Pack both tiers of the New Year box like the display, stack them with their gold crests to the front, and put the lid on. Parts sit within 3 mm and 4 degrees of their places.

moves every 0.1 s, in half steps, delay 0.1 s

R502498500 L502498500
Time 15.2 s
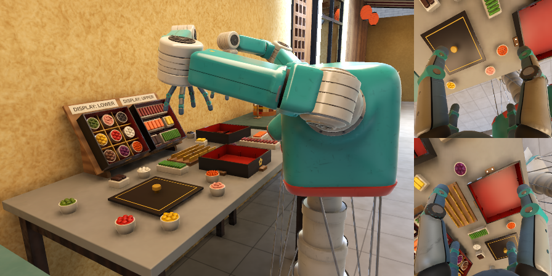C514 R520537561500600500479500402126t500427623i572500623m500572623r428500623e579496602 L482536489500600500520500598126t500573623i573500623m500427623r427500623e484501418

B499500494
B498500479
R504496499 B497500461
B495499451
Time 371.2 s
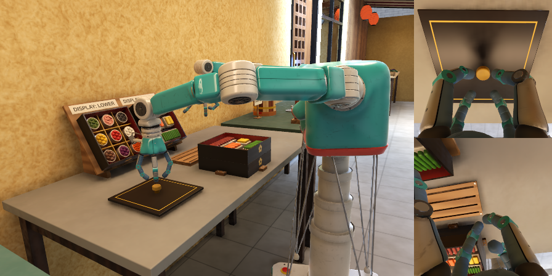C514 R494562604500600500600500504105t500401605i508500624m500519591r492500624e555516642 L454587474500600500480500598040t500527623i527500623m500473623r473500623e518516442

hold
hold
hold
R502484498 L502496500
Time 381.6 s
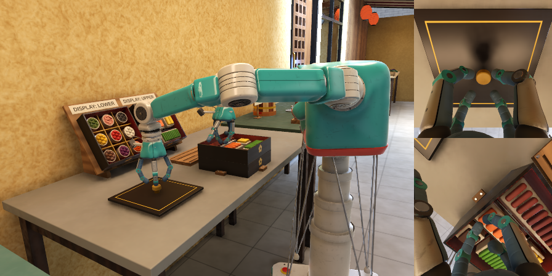C514 R511574522496600493554508583105t500401605i508500623m500519591r492500623e544522594 L454589473500600500480500598040t500527623i527500623m500473623r473500623e517517442

R502494502509500494500
hold
hold
hold
R502484500
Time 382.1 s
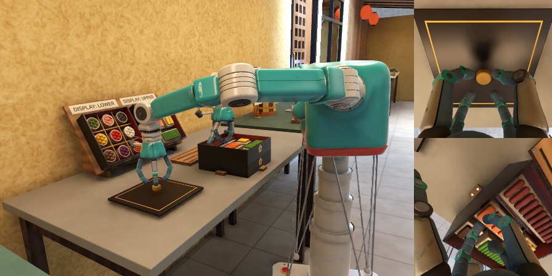C514 R511574522501600500555500584105t500401605i508500623m500519591r492500623e545520586 L454589473500600500480500598040t500527623i527500623m500473623r473500623e517517442

R502468502500502500500
R500446512502506500500
R497428526502510500500
R492430549500516500500
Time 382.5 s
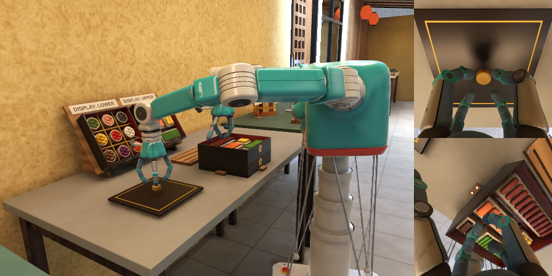C514 R511567524501600500556499583105t500401605i508500623m500519591r492500623e545517586 L454589473500600500480500598040t500527623i527500623m500473623r473500623e517517442

R488444569500522500500
R488468569500522500500e499482565
R491486555500520500500
R492494547500518500500
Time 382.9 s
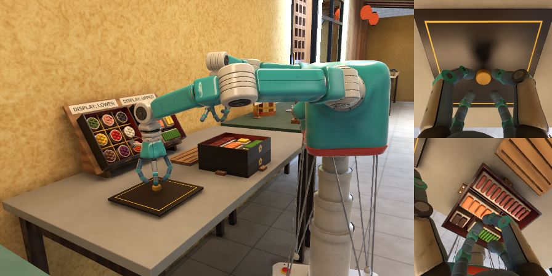C514 R508556537501600500568500574105t500401605i508500623m500519591r492500623e545511598 L454589474500600500480500598040t500527623i527500623m500473623r473500623e517517442

R492496547500516500500
R486498569500522500500
R483498591500530500500
R479498612500538502500
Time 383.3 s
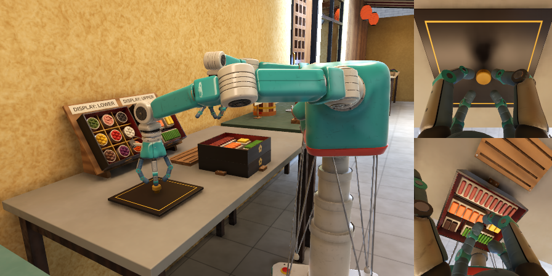C514 R506555549501600500578500563105t500401605i508500623m500519591r492500623e545511609 L454589473500600500480500598040t500527623i527500623m500473623r473500623e517517442

R475496621500542502500e519502588
R474496625500542500500e526494583
R476498626500542500500e525500575
R477498622500540500500e526504564
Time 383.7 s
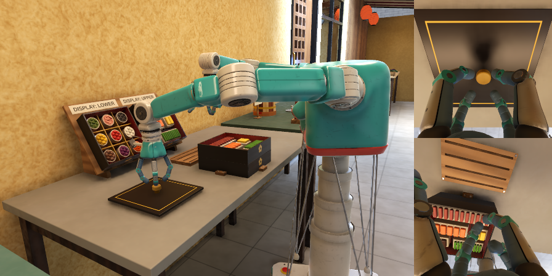C514 R500555575500600499593500536105t500401605i508500623m500519591r492500623e549512628 L454589473500600500480500598040t500527623i527500623m500473623r473500623e517517442

R479498614502538500500
R483508591502530500500
R487520563500520500500
R493524535500512500500
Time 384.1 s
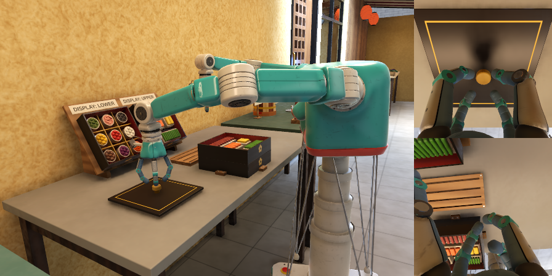C514 R496557600500600500600500509105t500401605i508500623m500519591r492500623e555513640 L454589473500600500480500598040t500527623i527500623m500473623r473500623e517517442

R499524514
R502512502
hold
hold
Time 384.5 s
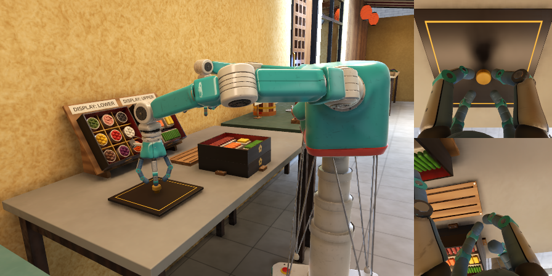C514 R495562605500600500600500503105t500401605i508500623m500519591r492500623e556516642 L454589473500600500480500598040t500527623i527500623m500473623r473500623e517517442

hold
R503486496
R504474493500498500500
R506468479500494500500
R510470463500488500500
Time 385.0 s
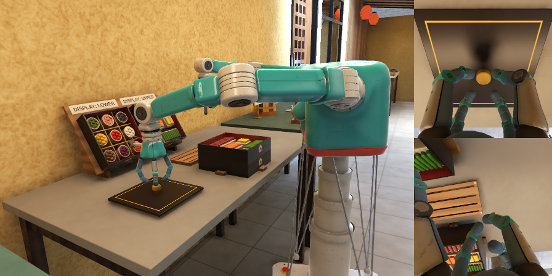C514 R495559604500600500600500504105t500401605i508500623m500519591r492500623e555515642 L454589473500600500480500598040t500527623i527500623m500473623r473500623e517517442

R510480461500486500500
R510492461500488500500
R513496446500482500500
R518498422500474500500e483496464
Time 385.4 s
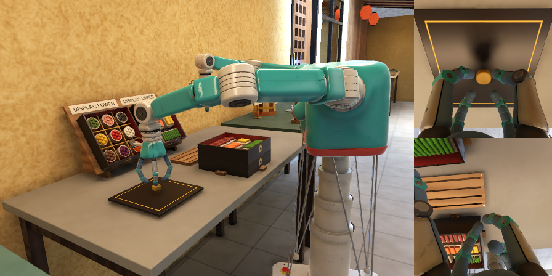C514 R496556596500600500599500513105t500401605i508500623m500519591r492500623e554513638 L454589473500600500480500598040t500527623i527500623m500473623r473500623e517517442

R523498399502468500500e478494448
R526498383500462500500e475496434
R528498375500458500500e475498423
R528498375500458500500e479496416
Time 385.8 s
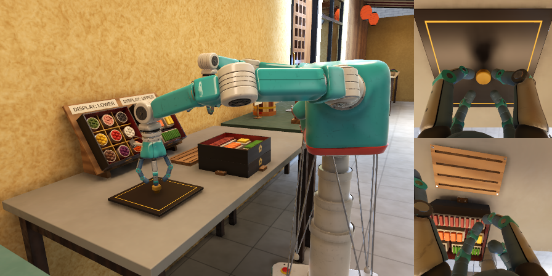C514 R501556575500600500593500537105t500401605i508500623m500519591r492500623e549512627 L454589473500600500480500598040t500527623i527500623m500473623r473500623e517517443

R528496375500460500500
R530498375500460500500
R528500373500458500500
R527506379500458500500
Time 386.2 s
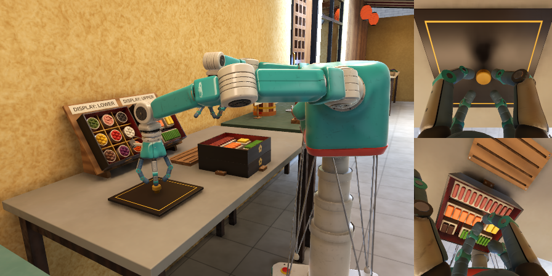C514 R506556547500600500577499564105t500401605i508500623m500519591r492500623e545511607 L454589473500600500480500598040t500527623i527500623m500473623r473500623e517517442

R523520399500466500500
R518536424498474502500
R511554457498486502500e503528468
R505566485495494503500e499534506
